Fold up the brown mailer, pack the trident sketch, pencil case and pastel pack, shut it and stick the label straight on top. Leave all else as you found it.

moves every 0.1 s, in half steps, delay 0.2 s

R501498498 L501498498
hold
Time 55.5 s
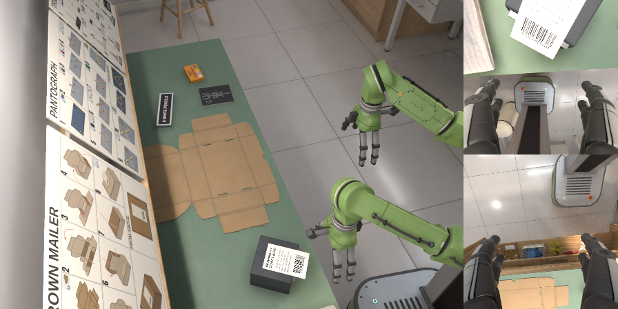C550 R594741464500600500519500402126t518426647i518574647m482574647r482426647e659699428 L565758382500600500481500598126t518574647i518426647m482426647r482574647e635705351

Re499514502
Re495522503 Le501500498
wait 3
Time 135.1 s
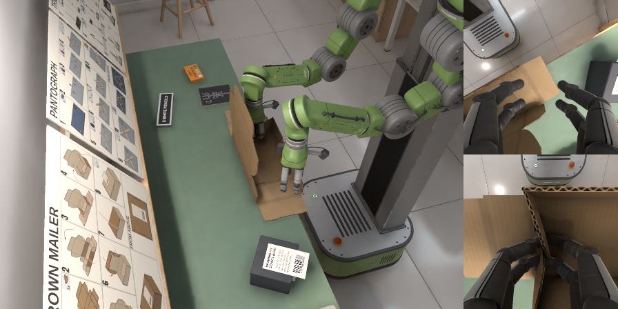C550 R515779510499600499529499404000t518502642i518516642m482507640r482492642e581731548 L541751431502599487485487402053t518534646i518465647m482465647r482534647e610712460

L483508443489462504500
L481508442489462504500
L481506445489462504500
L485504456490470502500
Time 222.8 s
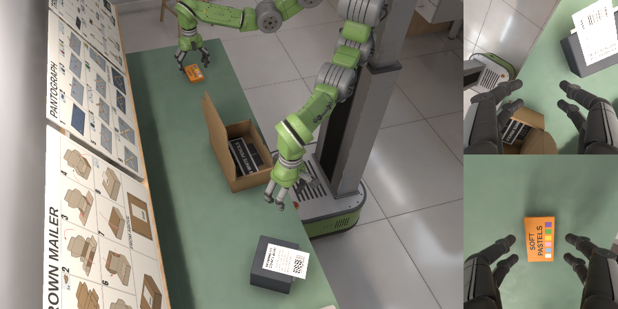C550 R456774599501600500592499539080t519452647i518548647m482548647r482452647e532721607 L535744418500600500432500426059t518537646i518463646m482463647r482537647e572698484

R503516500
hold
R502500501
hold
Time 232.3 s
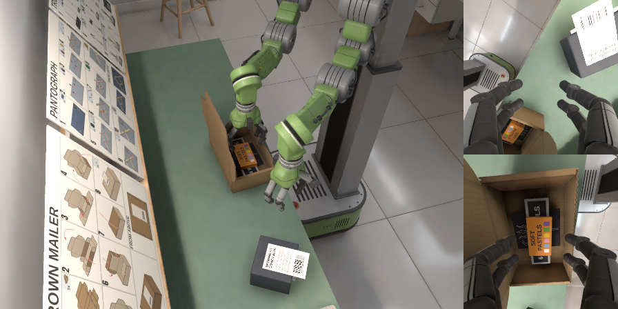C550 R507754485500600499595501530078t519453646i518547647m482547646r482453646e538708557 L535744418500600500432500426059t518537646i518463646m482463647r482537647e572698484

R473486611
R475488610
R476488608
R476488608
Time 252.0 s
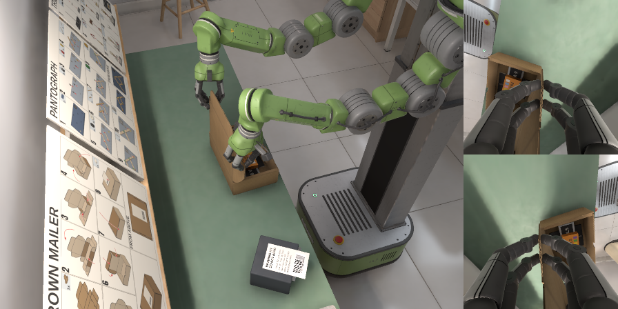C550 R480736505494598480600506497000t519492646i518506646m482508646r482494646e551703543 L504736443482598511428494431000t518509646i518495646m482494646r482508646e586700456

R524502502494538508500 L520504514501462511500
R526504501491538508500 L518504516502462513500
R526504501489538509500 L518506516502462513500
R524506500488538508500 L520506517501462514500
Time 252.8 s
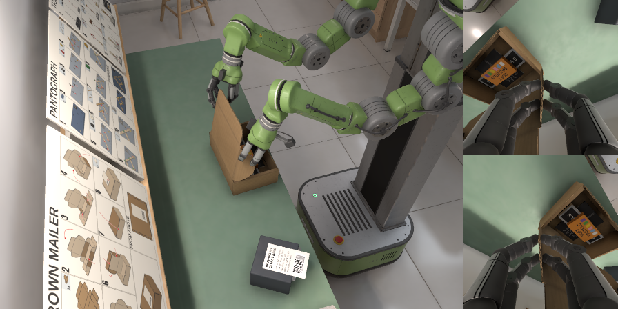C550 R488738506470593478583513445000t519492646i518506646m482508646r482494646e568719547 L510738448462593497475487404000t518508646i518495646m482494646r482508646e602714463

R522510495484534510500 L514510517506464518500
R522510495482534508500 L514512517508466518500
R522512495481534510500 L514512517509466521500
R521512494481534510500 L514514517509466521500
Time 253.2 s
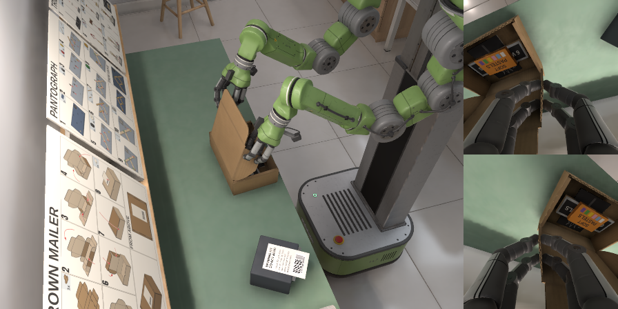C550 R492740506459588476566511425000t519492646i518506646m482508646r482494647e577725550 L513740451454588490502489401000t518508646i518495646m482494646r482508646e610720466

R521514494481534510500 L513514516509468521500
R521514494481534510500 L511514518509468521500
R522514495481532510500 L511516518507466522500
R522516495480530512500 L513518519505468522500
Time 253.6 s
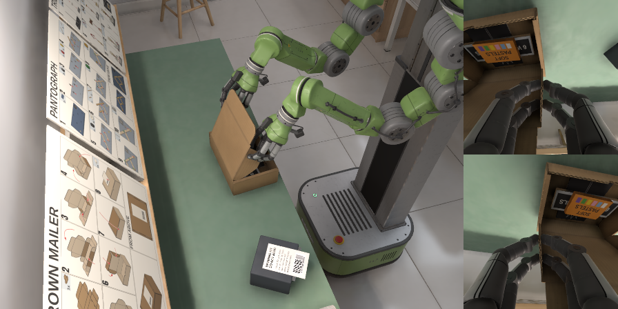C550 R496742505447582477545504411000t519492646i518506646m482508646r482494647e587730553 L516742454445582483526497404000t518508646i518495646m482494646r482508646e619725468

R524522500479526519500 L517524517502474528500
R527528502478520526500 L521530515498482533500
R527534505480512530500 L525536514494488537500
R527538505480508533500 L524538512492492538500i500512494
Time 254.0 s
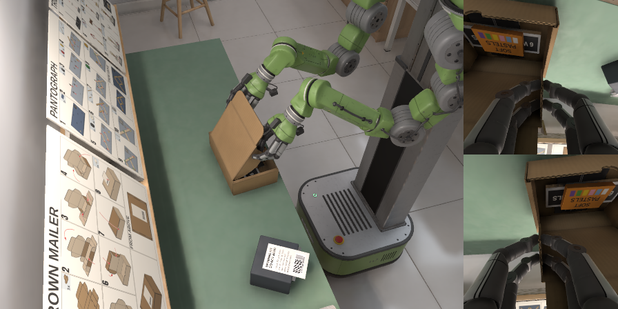C550 R500746505433571477527494404000t519492646i518506646m482507646r482494647e599734559 L518746457435571473544506410000t518508646i518495646m482495646r482508646e631729469

R523540507482504537500 L522542511490496539500
R520542507483502538500 L519544508487498539500
R519544508485500540500 L518548507485500540500
R519542506487498536500 L518546507484500537500
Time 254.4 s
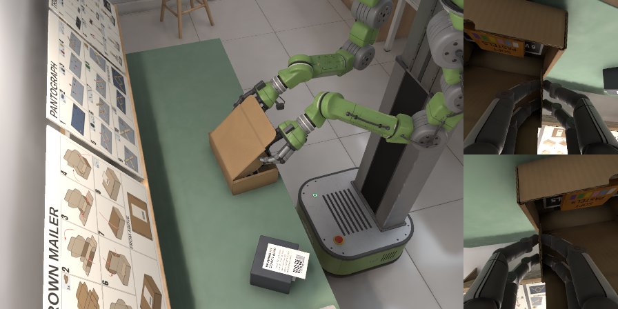C550 R505753506416546472525488404000t519492646i518506646m482508646r482494646e614735571 L523753459419546465545513412000t518508646i518495646m482494646r482508646e648732467

R514530502490498523500 L512532508490502523500
hold
hold
hold
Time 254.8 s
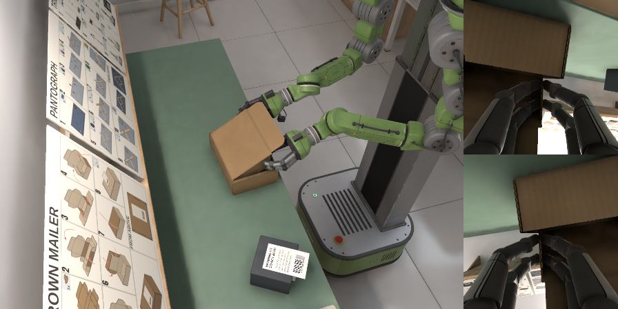C550 R506758507411533469528486405000t519492646i518506646m482507646r482494647e620734577 L524758459413533463543514411000t518508646i518495646m482495646r482508646e654732464

Rt500506498i500493497m500492497r500509496 Lt500494498i500506497m500508497r500492497
Rt500501500i500499500m500499500r500501500 Lt500501500i500501500m500501500r500499500
Rt500499500i500501500m500501500r500499500 Li500499500m500499500r500501500
Rt500499500i500502500m500502500r500499500 Lt500501500i500498500m500498500r500501500
Rt500498499i500502499m500502499r500499499 Lt500501499m500498499r500502499
Rt500498499i500503500m500503500r500498499 Lt500502499i500497500m500497499r500502499
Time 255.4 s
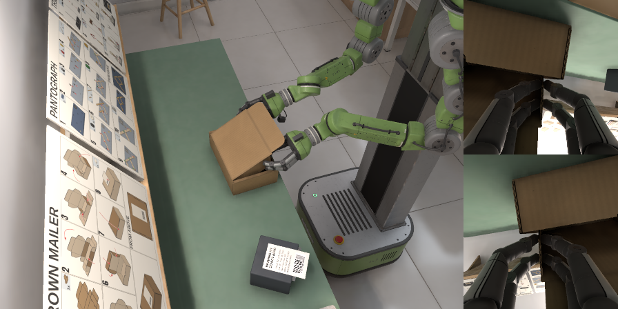C550 R507758507411533469528486405001t519490647i518507647m482508647r482491647e620734577 L525758460413532463543514411002t518511647i518494646m482493647r482510647e654732464

Rt500492499i500510500m500510500r500490499 Lt500508499i500490500m500489500r500509500
Rt500485499i500515500m500514500r500482499 Lt500515500i500484501m500484501r500514501
Rt500479499i500518500m500517500r500481500 Lt501520500i500482501m500482501r500516501
Rt500487500i500515500m500514500 Lt500511500i500487500r500510500
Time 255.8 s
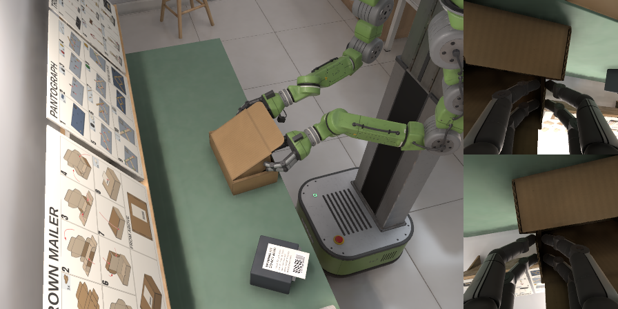C550 R506758507411533469528486405020t518480646i518516646m482517646r482482646e620734577 L524758460413533463543514411021t518520646i518484646m482483646r482519646e654732464

Rt500496501 Lt500502500r500505500
Lt500497500i500497500r500502500
hold
Rt500501500
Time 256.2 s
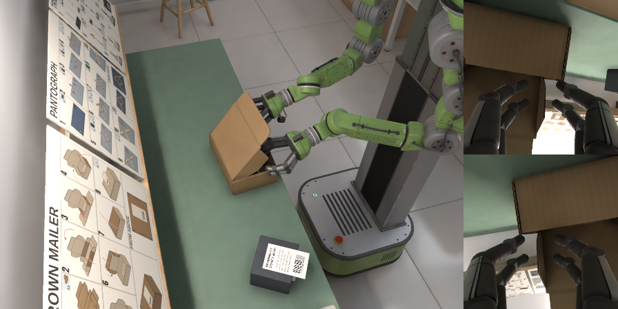C550 R506758507411533469528486405046t518468646i518530646m482530646r482470646e620734577 L524758460413533463543514411043t518531646i518472646m482472647r482528647e654732464

R516494506 L516494506
R547482516 L545484518
R571474524 L569474527
R580468526502498501500 L576470531500500500500
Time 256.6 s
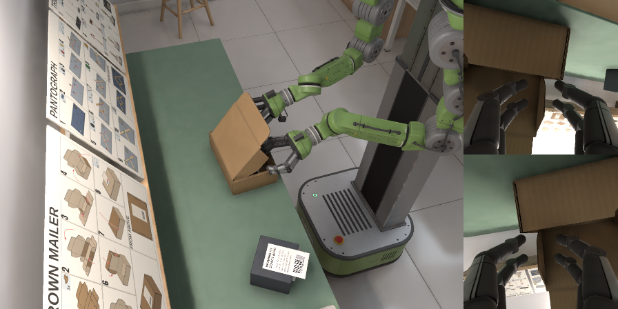C550 R510757508411533469528486405046t518469647i518531646m482531646r482469646e622733580 L528757461413533463543514411042t518529646i518471647m482471647r482529647e657731462

R570462520513494503500 L565468516503500490500
R550452509529486503500 L543470492511500472500
R530446499540480505500 L522474471517500459500
R518446494547478506500 L506476463519502453500
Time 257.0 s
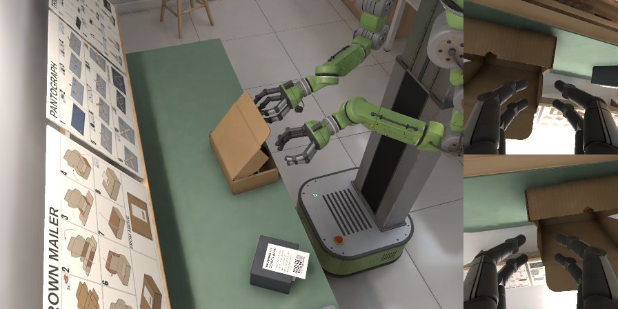C550 R524749512412535468532495405046t518469647i518531646m482531646r482469646e628728592 L541751464416541465544513411042t518529646i518471647m482471647r482529647e664727456

R512448489550476506500 L497476458517504452500
R510448488550476506500 L492476457515508452500
R507446485549476505500 L488480453509514452500
R506446481548476502500 L482480448505520454500
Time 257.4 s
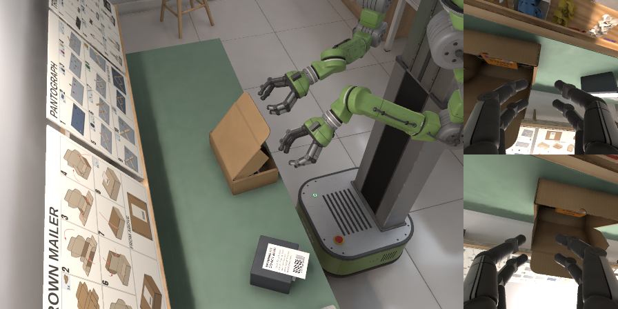C550 R528738510416542467547528416046t518469647i518531646m482531646r482469646e625728591 L542748456434570473545509411042t518529646i518471647m482471647r482529647e657727467

R501448477547476501500 L474482441498528459500
R496452473544476501500 L465486439491536464500
R495458472540476500500 L461488441485542469500
R495462475537478497500 L463490445482544474500
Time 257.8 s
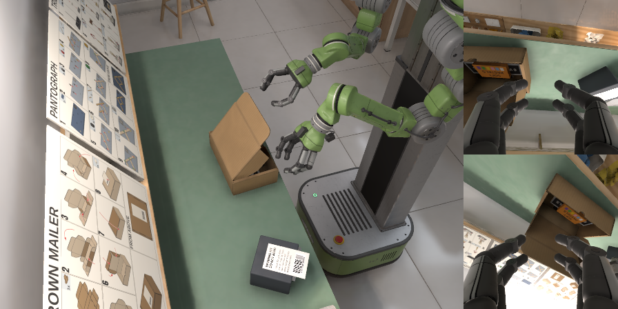C550 R528727505421553469560555442046t518469647i518531646m482531646r482469646e618730582 L536744443454587485525496403042t518529646i518471647m482471647r482529647e635725469

R495466478531482498500 L465492452481546479500
R496468480527482496500 L466494460482548482500
R496472483524484497500 L469494468483550483500
R495476485523484498500 L471496475483550486500
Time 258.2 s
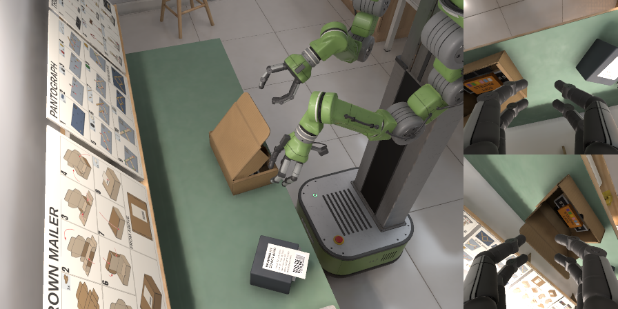C550 R527721501427561471568564463046t518469647i518531646m482531646r482469646e609729570 L529743434463592488490483402042t518529646i518471647m482471647r482529647e619720464

R496480486520486498500e483496477 L472498481482550487500e463474484
R496482489517486499500e478490468 L473500485483550489500e481486494
R495484490517488499500 L474498488485550490500
R495486490515488497500 L474500488485552490500
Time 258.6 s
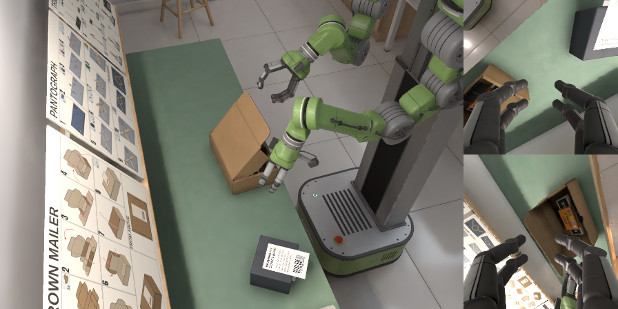C550 R526717498430566472571567479046t518469647i518531646m482531646r482469646e604727563 L523743430468594489455475414042t518529646i518471647m482471647r482529647e611715461

R495484490515488497500 L472498489485552490500
R495486490515488497500 L474500491485552490500
R495486490515488497500 L472500492484550491500
R495486490514488499500 L472500492485552493500
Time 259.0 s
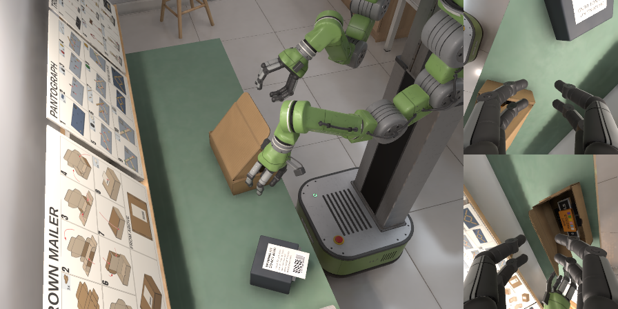C550 R524715496434570474574567493046t518469647i518531646m482531646r482469646e600724557 L517744428472595491425472440042t518529646i518471647m482471647r482529647e604712458

R497486492514488499500 L474500494487552491500
R497488492513488498500 L474500494487552491500
R495492490511488496500 L471502497487550491500
R492494491511490496500 L469504497488552492500
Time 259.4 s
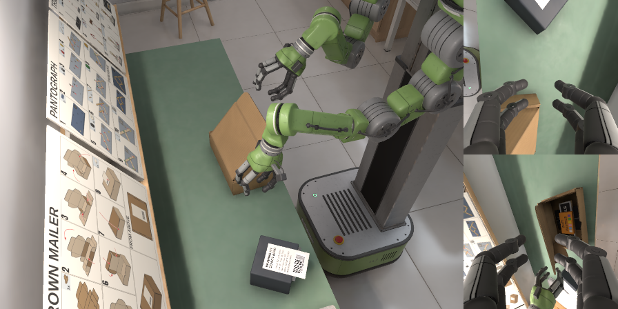C550 R523713494436573475575566504046t518469647i518531646m482531646r482469646e596721553 L512744426474596492409473469042t518529646i518471647m482471647r482529647e597708456

R492496491510492498500 L467504498488552492500
R492496491510492498500 L469506500491552492500
R493500489508492497500 L466506503491552492500
R492500491507492495500 L465506504491552492500
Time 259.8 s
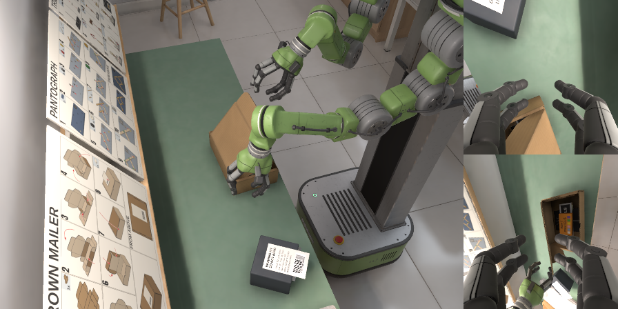C550 R521712492440577477576564516046t518469647i518531646m482531646r482469646e593718549 L504746426478597494403479512042t518529646i518471647m482471647r482529647e590703454

R492504491507494495500 L465506504491552492500
R492502491507494495500 L465508504492554494500
R492502488507494495500 L465508504492554494500
R492504488507492495500 L465508507491554492500
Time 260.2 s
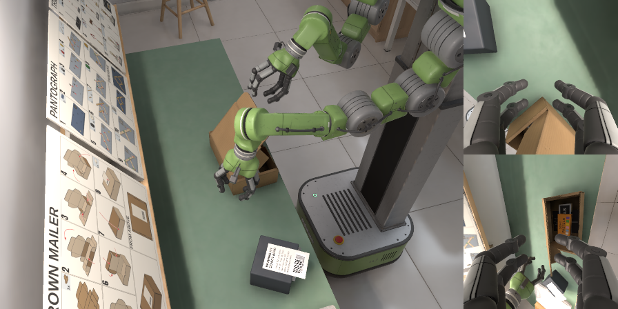C550 R519713490443580478577560521046t518469647i518531646m482531646r482469646e591716546 L497748426482598495411486544042t518529646i518471647m482471647r482529647e582698452

R492504491507494498500 L464508511492552494500
R494502492505494497500 L465512520494550495500
R495502493505494497500 L466516540497546497500
R495504496 L468522565502538501500
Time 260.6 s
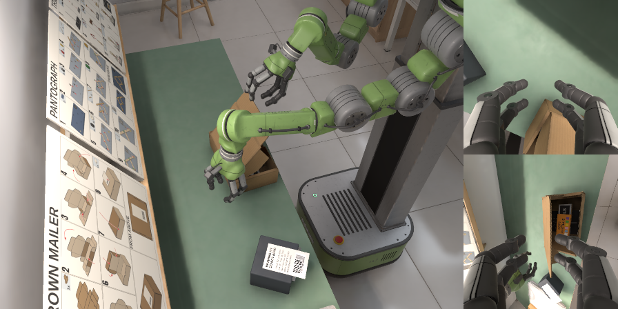C550 R518714487447582480577557528046t518469647i518531646m482531646r482469646e588714544 L490750428486599496433493574042t518529646i518471647m482471647r482529647e573692452

R500506500501498498500 L471526583507532504500
R502506501 L472530597512526505500
R502504501501500498500 L473530603513524506500
R502506501 L473532603513524506500
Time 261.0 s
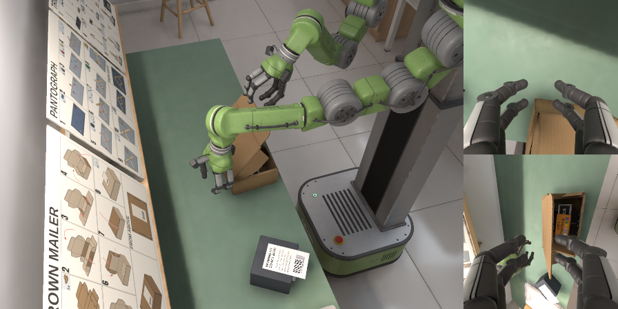C550 R517715486448583480578555530046t518469647i518531646m482531646r482469646e587714543 L482757447485599505455489588042t518529646i518471647m482471647r482529647e569691456

L479524580510518503500
L491512542506508502500
hold
hold
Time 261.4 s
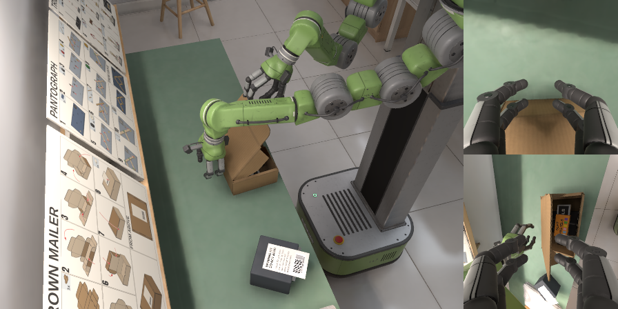C550 R517716487449584481578555530046t518469647i518531646m482531646r482469646e587714543 L478761460484598512464483592042t518529646i518471647m482471647r482529647e565691461

hold
L503498500
R500500500 L502498501
hold
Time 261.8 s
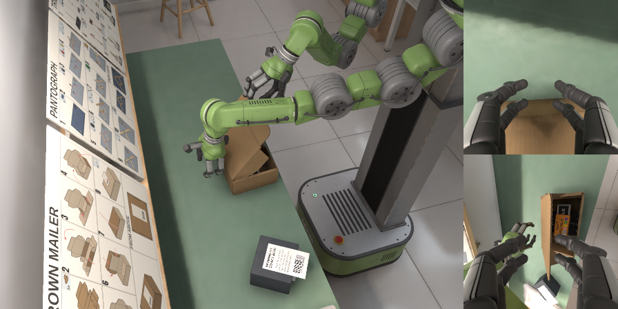C550 R517716486449584481578555530046t518469647i518531646m482531646r482469646e587714543 L479761460484598512464483592042t518529646i518471647m482471647r482529647e565691461

hold
hold
R510516503498500506500 L516516506t500503500i500497500m500497500r500503500
R516532506495500512500 L528532511t500508500i500491500m500491500r500509500
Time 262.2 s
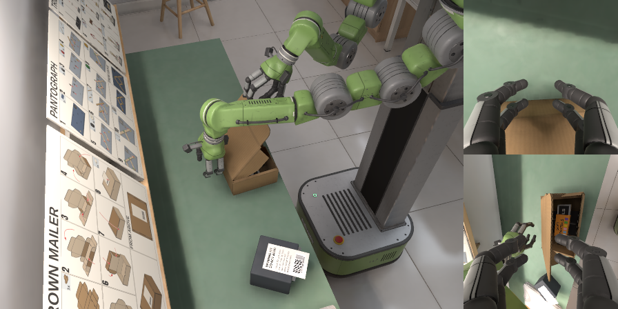C550 R516716486448584481578555530046t518469647i518531646m482531646r482469646e587714543 L478761460484598512464483592043t518529646i518471647m482471647r482529647e565691461

R509540505 L532536512t500513500i500486500m500486500r500514500
R496532499498500506500 L522524508t500516500i500483500m500483500r500517500
R485532495 L516520506t500517500i500482500m500482500r500518500
R482530493 L512518505t500517500i500482499m500482499r500518499
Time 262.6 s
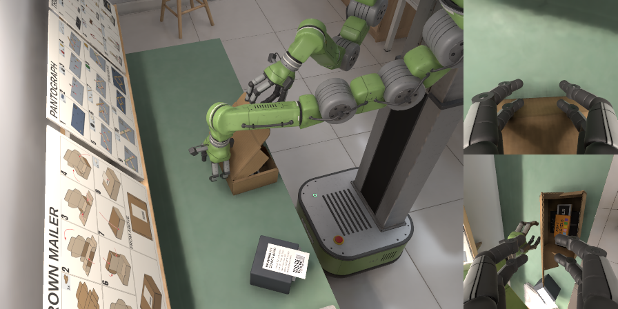C550 R517723487444580479575560529046t518469647i518531646m482531646r482469646e591720547 L483767462483598512464483592069t518543647i518458647m482458647r482542647e570697462

R487518497 L509510502t500517500i500482499m500481499r500518499
Lt500518500i500482500m500478498r500518500
L504498501t500514500i500485500m500477497r500515500
Lm500483496
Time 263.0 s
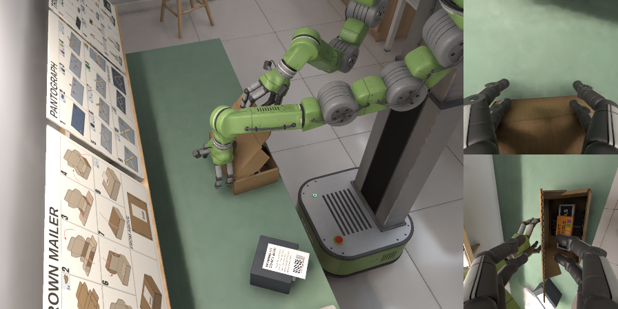C550 R514727486444580479575560529046t518469647i518531646m482531646r482469646e591721547 L484770462484598512464483592116t518566647i518434647m482434647r482566647e572699463

Lm500491497
Lm500497499
Lm500500501
Rt500505500i500496500m500496500r500504500 Lm500503502
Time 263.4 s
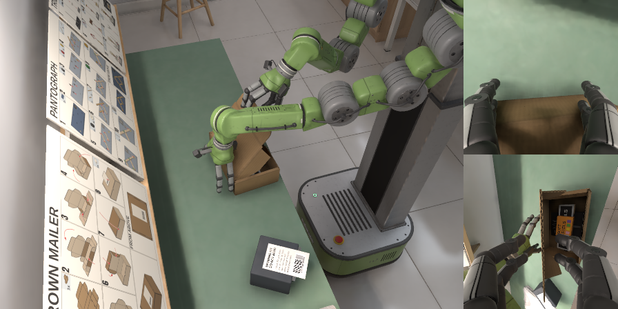C550 R515727486444580479575560529046t518469647i518531646m482531646r482469646e591721547 L485770462484598512464483592126t518574647i518426647m482417643r482574646e572699463

R503498500 Lm500508503
Rt500505500i500496500m500496500r500504500 Lm500508503
Rt500505500i500496500m500496500r500504500 Lm500506501
Rt500505500i500496500m500496500r500504500
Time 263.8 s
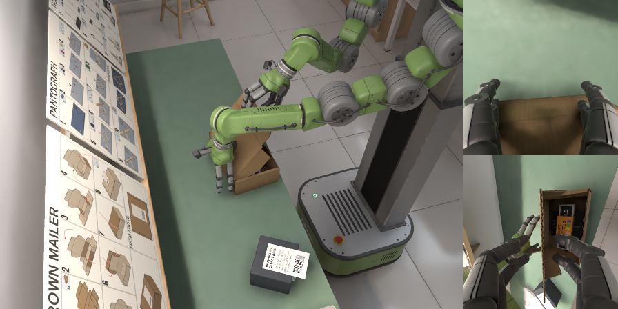C550 R515727486444580479575560529037t518475647i518527646m482527646r482473646e591721547 L485770462484598512464483592126t518574647i518426647m482424647r482574647e572699463

Rt500505500i500496500m500496500r500504500 Lm500501500
Rt500505500i500496500m500496500r500504500
Rt500505500i500496500m500496500r500504500
Rt500505500i500496500m500496500r500504500
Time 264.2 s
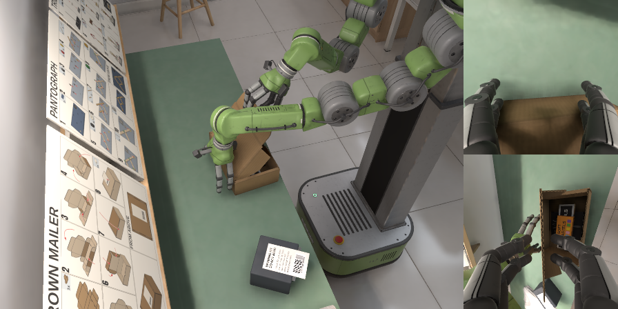C550 R515727486444580479575560529027t518480647i518523646m482523646r482478646e591721547 L485770462484598512464483592126t518574647i518426647m482426647r482574647e572699463

Rt500505500i500496500m500496500r500504500
Rt500505500i500496500m500496500r500504500
Rt500505500i500496500m500496500r500504500
Rt500505500i500496500m500496500r500504500
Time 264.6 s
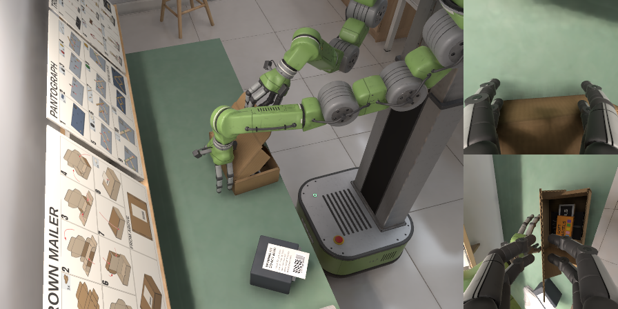C550 R515727486444580479575560529015t518487647i518518646m482518646r482482646e591721547 L485770462484598512464483592126t518574647i518426647m482426647r482574647e572699463

Rt500505500i500496500m500496500r500504500
Rt500505500i500496500m500496500r500504500
Rt500504500i500496500m500496500r500504500
Ri500496500m500496500r500504500
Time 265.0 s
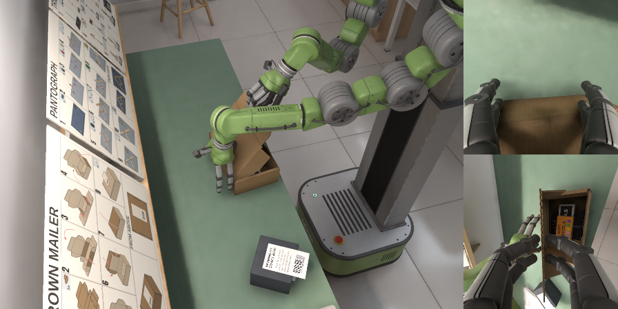C550 R515727486444580479575560529003t518494647i518513646m482513646r482488646e591721547 L485770462484598512464483592126t518574647i518426647m482426647r482574647e572699463

Rt500500499i500496500m500496500r500504500
Ri500499500m500501500r500504500
Ri500501500r500504500
Rr500504500
